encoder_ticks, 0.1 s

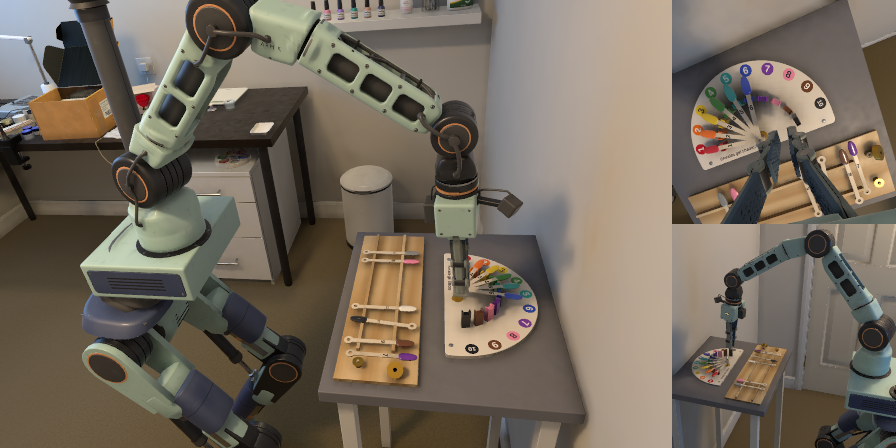R joints 16 37 13 88 -9 51 6, 595 -70 89, 8 0 -100, -11 -99 0, 14. Torso joints 293. Base. Camera 549 -745 648, -20 82 -54, 98 17 -10
2231,2466,2193,3054,1941,2633,2117,14,293,0,0,2048

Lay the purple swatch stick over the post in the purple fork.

2294,2393,2201,3186,1949,2539,2053,14,293,0,0,2048
